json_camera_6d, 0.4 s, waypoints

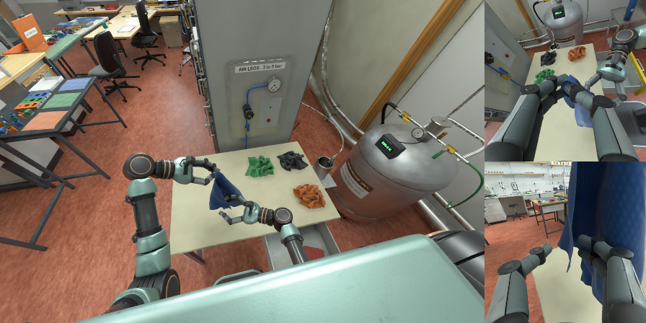R -71 188 688, -94 -12 32, 30 -76 58, 39, tips 0 -29 146, 12 27 147, -12 28 146. L -101 39 599, 77 9 63, 20 91 -38, 0, tips 0 5 145, 12 -2 146, -12 -2 148. Base. Head -12 52. Camera 1689, 0 -61 -79
{"right": {"position": [-0.071, 0.188, 0.688], "rotation": [-0.168, -0.642, -0.748, 0.295, -0.757, 0.584], "gripper": 0.039, "thumb": [0.000, -0.029, 0.146], "index": [0.012, 0.027, 0.147], "middle": [-0.012, 0.028, 0.146]}, "left": {"position": [-0.101, 0.039, 0.599], "rotation": [0.605, -0.413, -0.680, 0.196, 0.906, -0.376], "gripper": 0.000, "thumb": [0.000, 0.005, 0.145], "index": [0.012, -0.002, 0.146], "middle": [-0.012, -0.002, 0.148]}, "base": [0.000, 0.000, 0.000], "head": [-0.209, 0.909]}

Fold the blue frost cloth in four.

{"right": {"position": [-0.071, 0.188, 0.688], "rotation": [-0.168, -0.642, -0.748, 0.295, -0.757, 0.583], "gripper": 0.040, "thumb": [0.000, -0.029, 0.146], "index": [0.012, 0.028, 0.147], "middle": [-0.012, 0.028, 0.146]}, "left": {"position": [-0.101, 0.039, 0.599], "rotation": [0.606, -0.413, -0.680, 0.196, 0.906, -0.375], "gripper": 0.000, "thumb": [0.000, -0.019, 0.131], "index": [0.012, 0.015, 0.137], "middle": [-0.012, 0.019, 0.136]}, "base": [0.000, 0.000, 0.000], "head": [-0.206, 0.909]}
